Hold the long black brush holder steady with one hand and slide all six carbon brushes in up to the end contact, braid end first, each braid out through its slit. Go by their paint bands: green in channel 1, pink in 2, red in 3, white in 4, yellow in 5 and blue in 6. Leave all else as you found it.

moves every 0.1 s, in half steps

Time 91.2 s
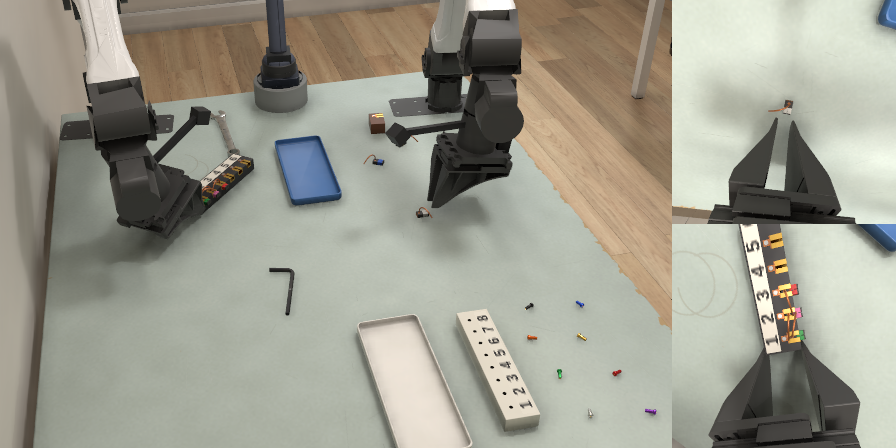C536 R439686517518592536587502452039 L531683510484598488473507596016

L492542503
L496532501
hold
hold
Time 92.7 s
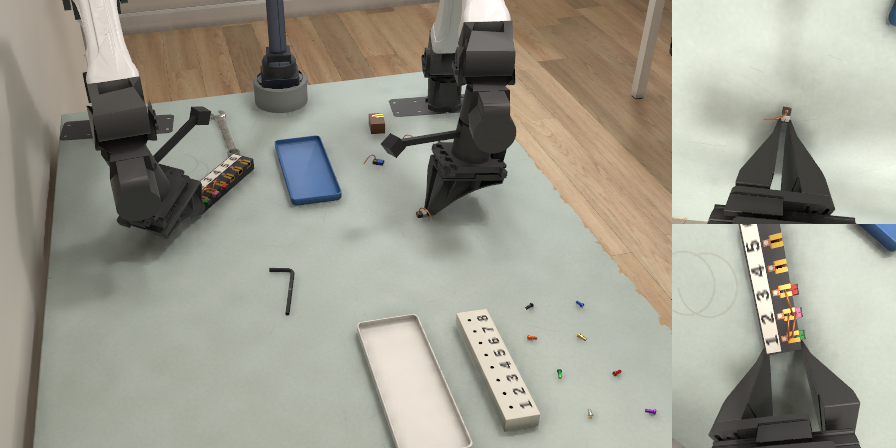C536 R439686517518592536587502452039 L530685511484598490473506596009

L440420511496522508500
L411418513492532510500
L376438522496544512500
L348466535503556512500
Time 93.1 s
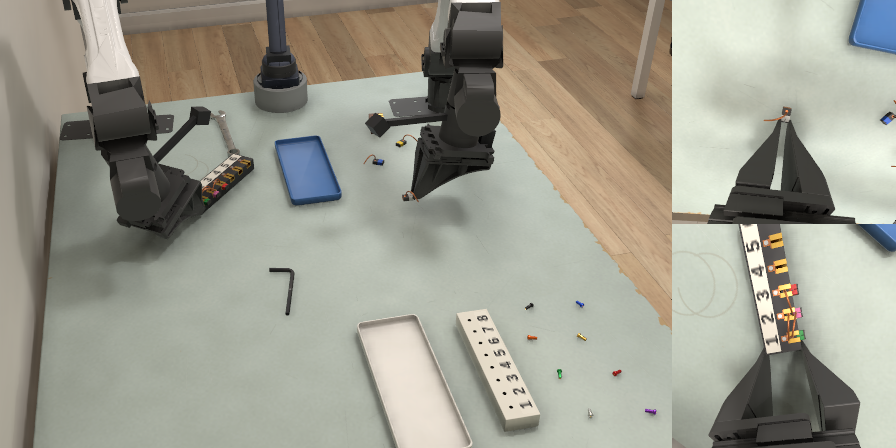C536 R439686517518592536587502452039 L524679511482598490479507598009

L331482549506562513500
L321492556509566513500
L319502560510568512500
L319508564510568512500
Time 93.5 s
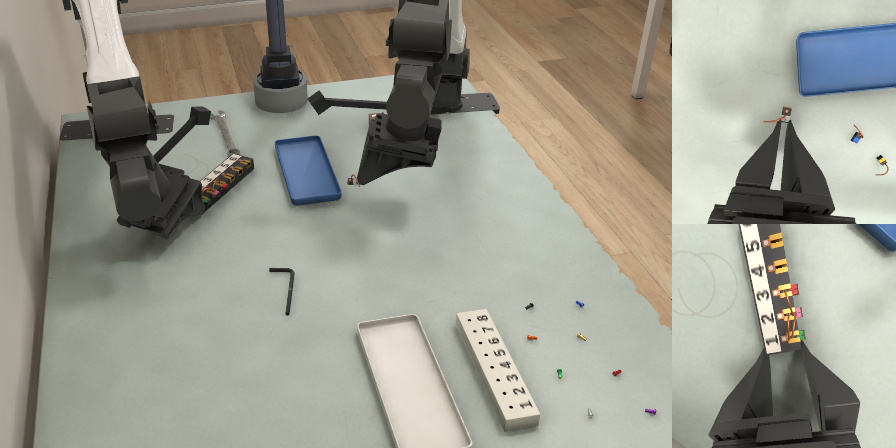C536 R439686517518592536587502452039 L499675517475597496509506599009

L320510561509568511500
L322510557508566512500
L329518553507562510500
L339528551507554510500
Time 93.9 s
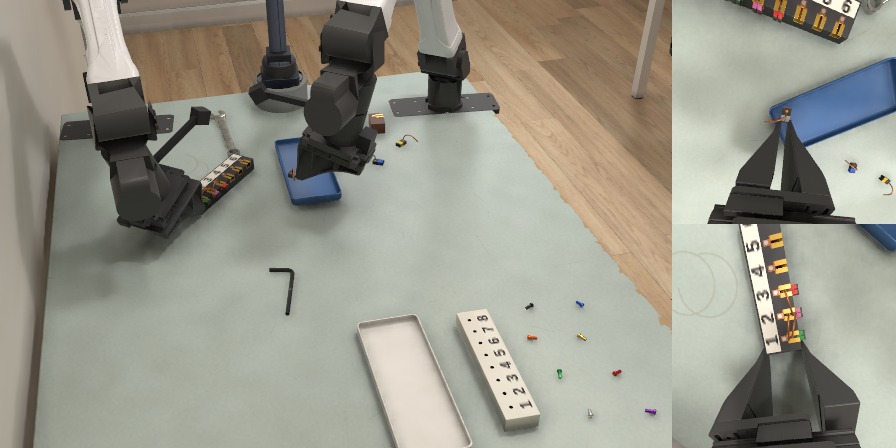C536 R439686517518592536587502452039 L475676524472596505537506593009

L360532542504540509500
L381534533504528509500
L408530527
L431522519502510506500
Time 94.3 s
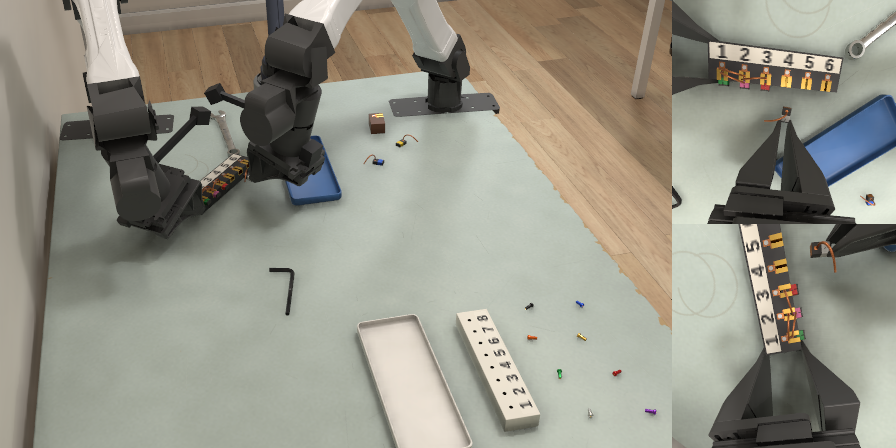C536 R439686517518592536587502452039 L459680529471595511551506586009

L448514512502504506500
L461508506502502506500
L466504503
L469502501503500508500
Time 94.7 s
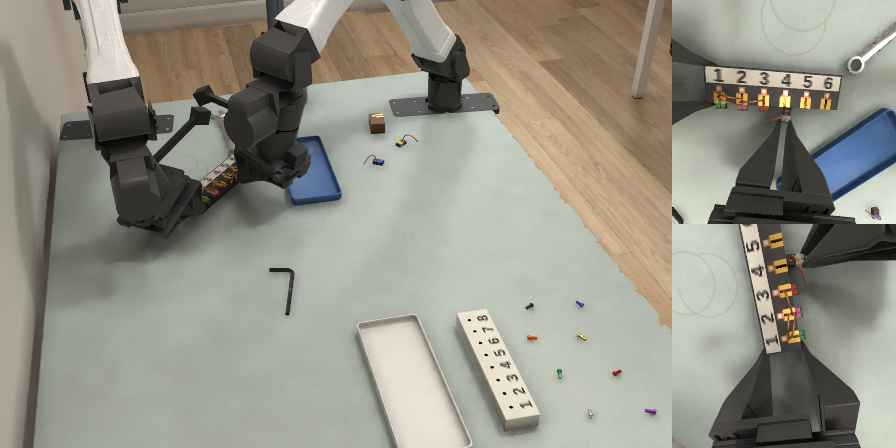C536 R439686517518592536587502452039 L454682532470595513554506584009

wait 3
L470506505503500508500
L470512505504500509500
L465510494500498512500
L461506485497498514500
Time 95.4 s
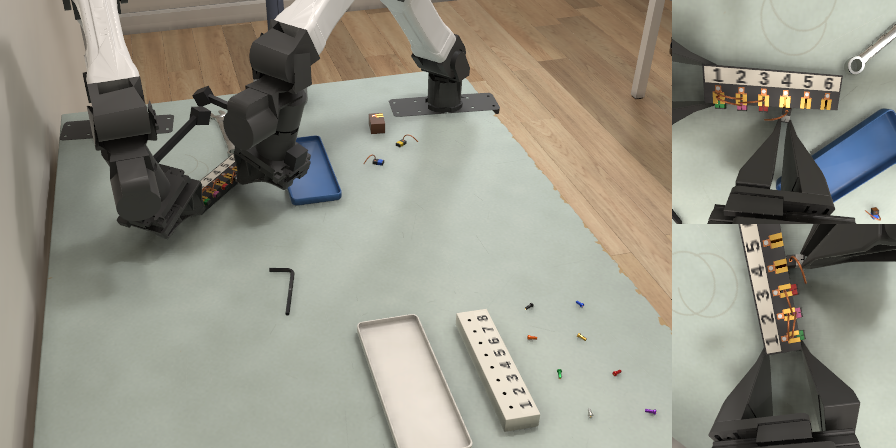C536 R439686517518592536587502452039 L454682532470595513554505584009

L460508483496498512500
L460506486
L462498489495496511500
L466490496496494508500
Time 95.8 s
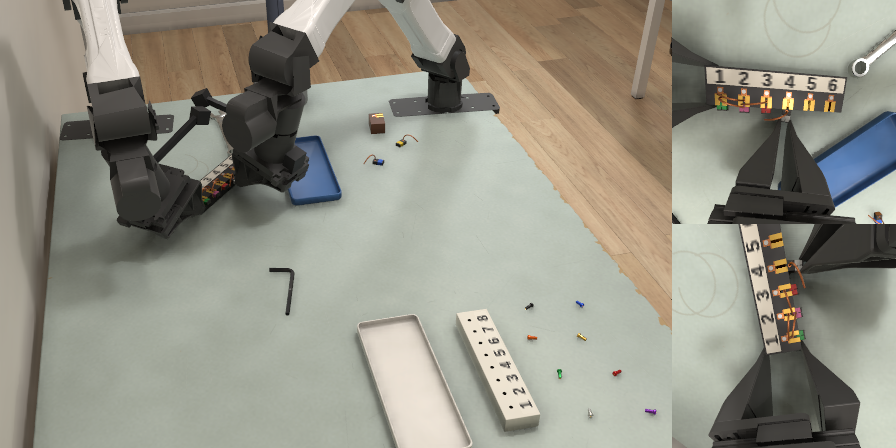C536 R439686517518592536588502452039 L453683532470594513554506584009

L471482500492488503500
L474476505489482495500
L478476514488480489500
L480474520488480486500
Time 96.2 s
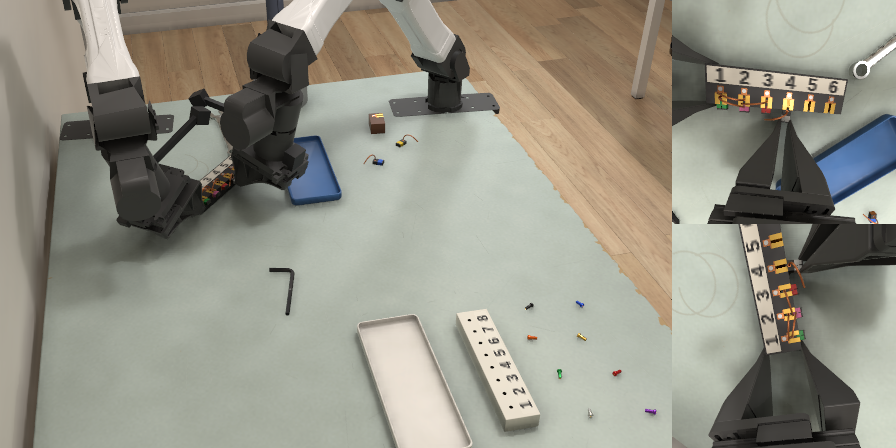C536 R439686517517592536588502452039 L452682532472595511551505586009

L474468519489482491500
R485558481489494512500 L469466515491486497500
L464480514495490503500
L459494515500494507500
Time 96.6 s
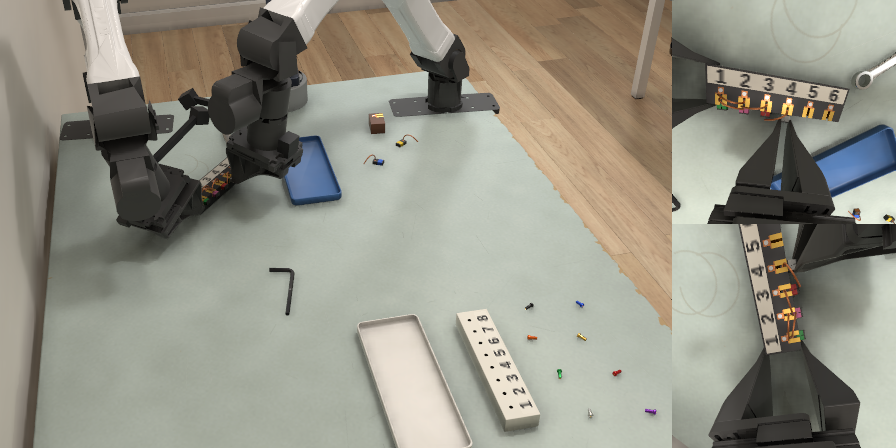C536 R439686517517592536588502452039 L451682533478597505545506589009

L461498514501498509500
L464498511
L464498511
L464498511501502509500
hold
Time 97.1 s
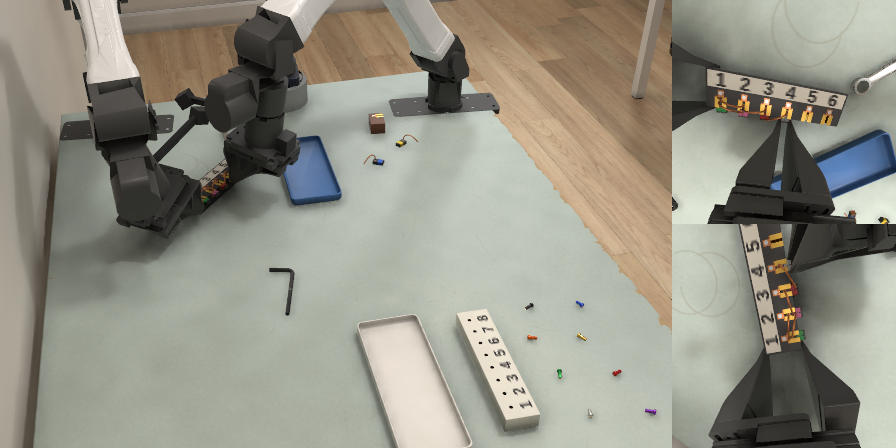C536 R439686517517592536588503452039 L450682534478597505543505590009

hold
L464498511501502509510
L464496511501502509508
hold
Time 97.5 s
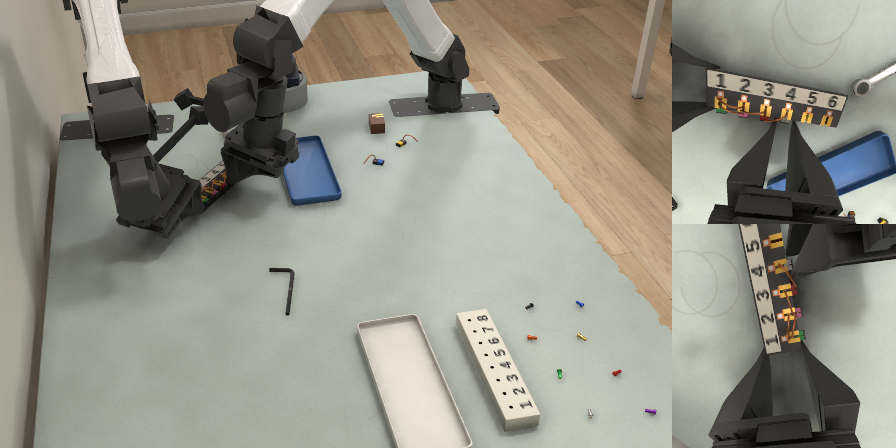C536 R439686517517592536588503452039 L450682534478598505543505590017

hold
R487556480 L472494509
R491544489494496509500 L494484502500504507500
R493532500500498507500 L518474498501506504500
R494530502 L537472497501510502500
L553470501500518500500
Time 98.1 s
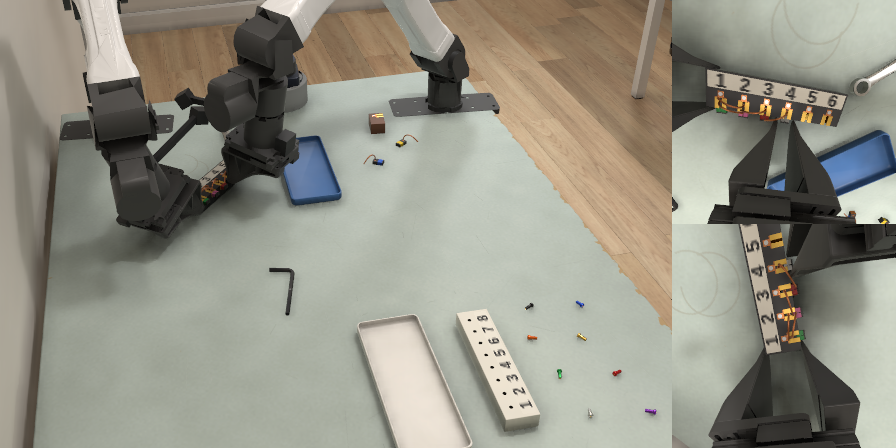C536 R439686517517592536588503452039 L451682533478597505544505590017

L578464509494536494500
L599460516487554492500
L620458533483582489500
R493530497 L637462548478606488500
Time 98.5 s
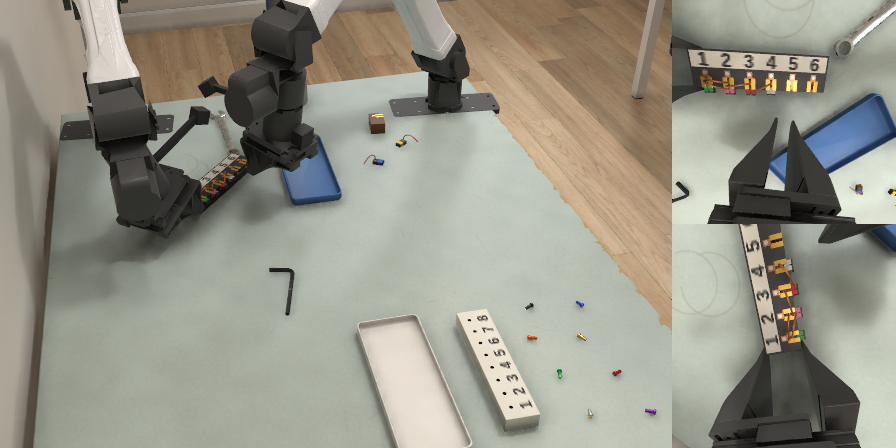C536 R439686517517591537588503452039 L461678534481598505559507581017

R491528489497500507500 L656470565477628487500
R488526482497504507500 L670478580478646485500
R487522480499508506500 L681488586482658483500
R486518478501510504500 L686494590485664484500
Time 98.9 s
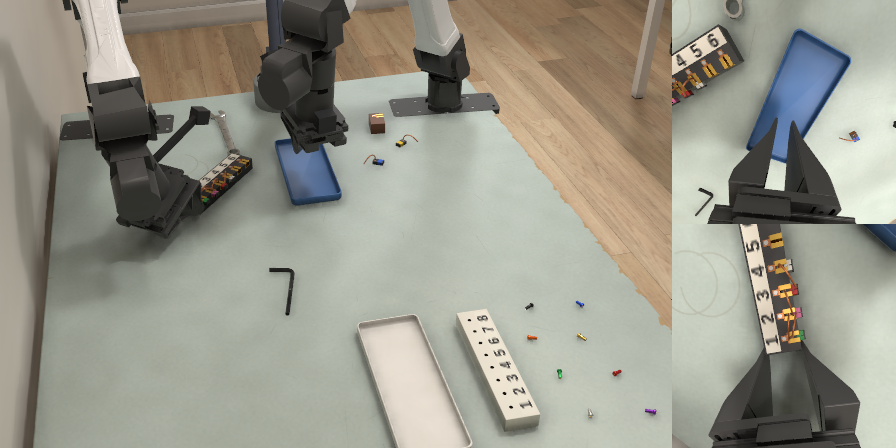C536 R438686517517591537587503451039 L477675542488599505588508546017

R487516477501510504500 L685500589487668484500
R487514473501512502500 L680506585490666485500
R487514473499514503500 L664514571490654488500
R488516474 L644522556492640491500
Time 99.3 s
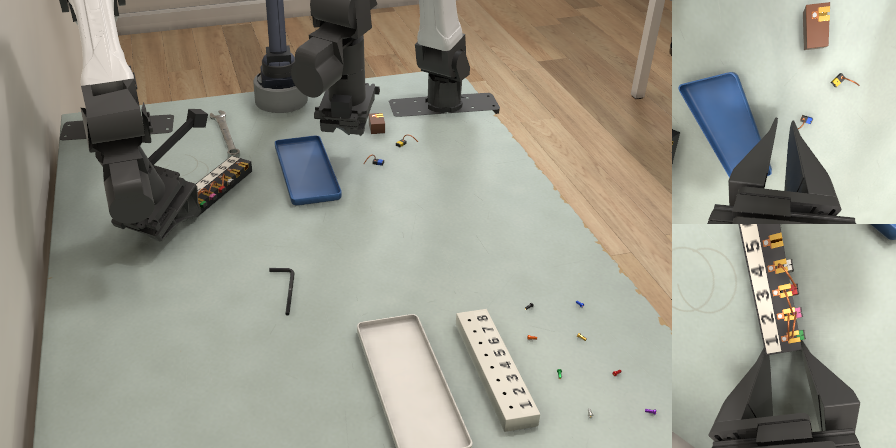C536 R437686516518591536586503449039 L500676555498600506598503483017

R489516476501512502500 L617530540493614493500
R489516476 L591532526493588497500
R490518478499510503500 L564528513494562499500
R488518479 L540522502494542499500
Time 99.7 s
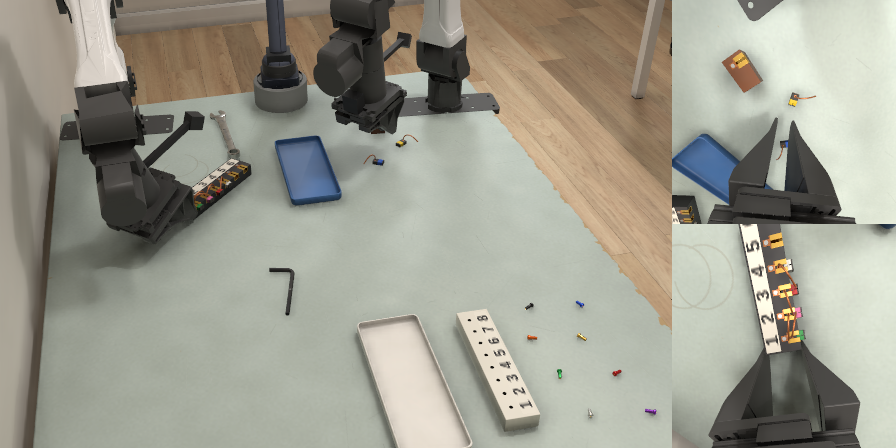C536 R436686514520591536584503446039 L514679563504600507582500443017

R488524479499506506500
R485532477496504508500 L511508491
R480544470492502513500
R477554465488500515500
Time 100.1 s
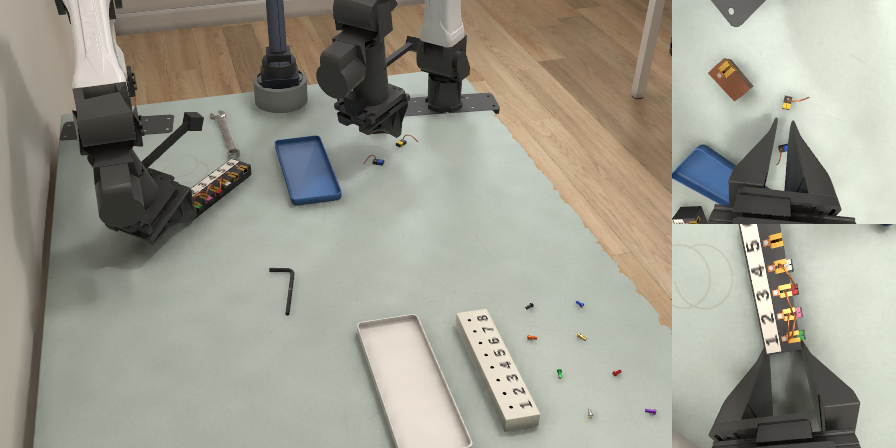C536 R436686513520591536584504445039 L516681562505600506576500435017

R477554465
R477554465
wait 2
L502508496495502503500
L502518496
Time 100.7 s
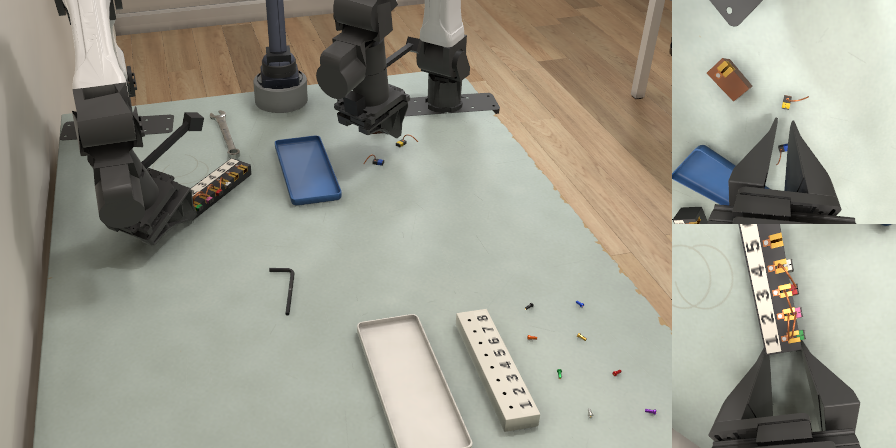C536 R436686513519591536584504445039 L516681562505600505575500434017

L506532501497502502500
L509542506500502500500
L512542507502500499500
L512538507
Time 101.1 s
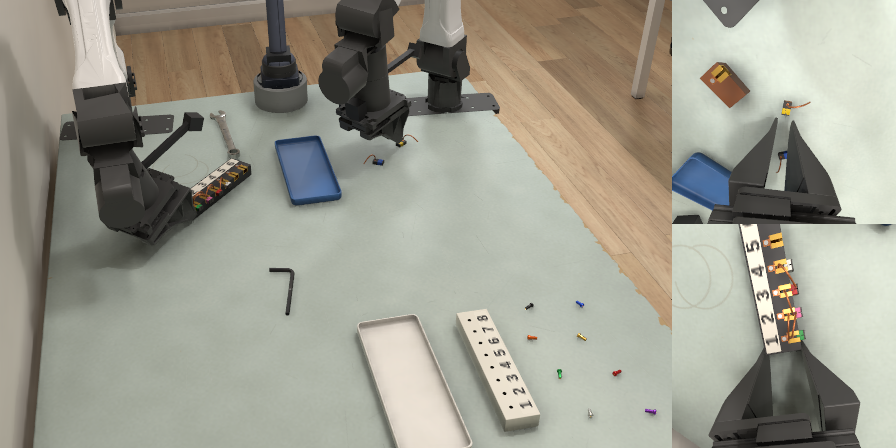C536 R436686513519591536584504445039 L517684563505600505575500434017

L511532505503500498500
hold
hold
hold
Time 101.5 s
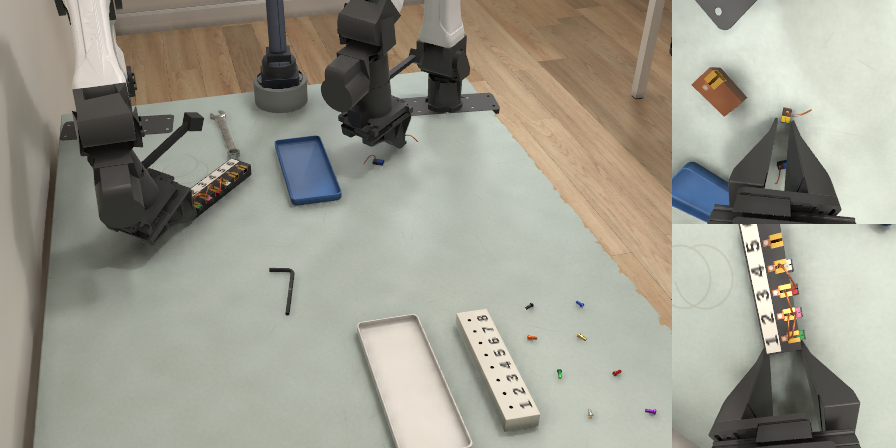C536 R436686513519591536584504445039 L518687564505600506575500434017

hold
L506510501
L507510503502502499492
L507510503
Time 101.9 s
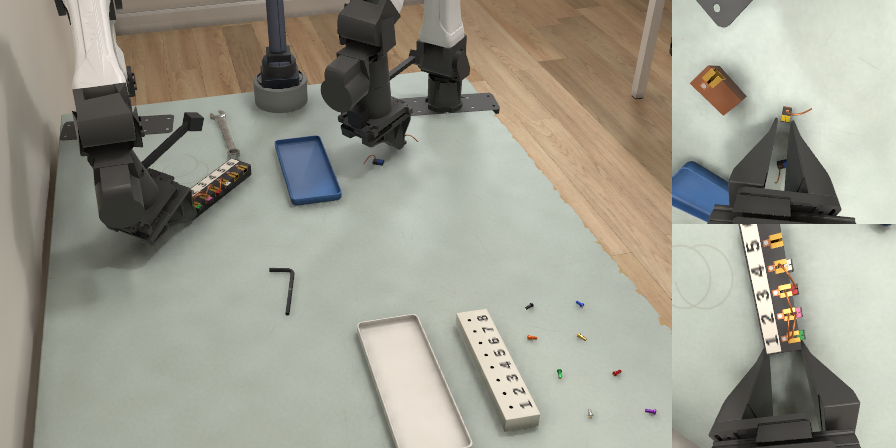C536 R436686513519591536584504445039 L518688564505600506575500434009

hold
L507508503502500499496
hold
hold
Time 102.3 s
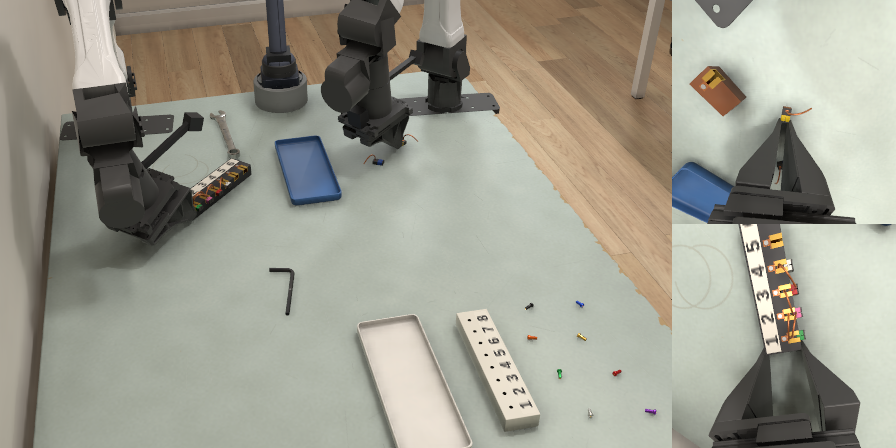C536 R436686513519591536584504445039 L518688564505600506575500434009

L507506503
L505488504
L502468503502494499500
L492452503503484501500
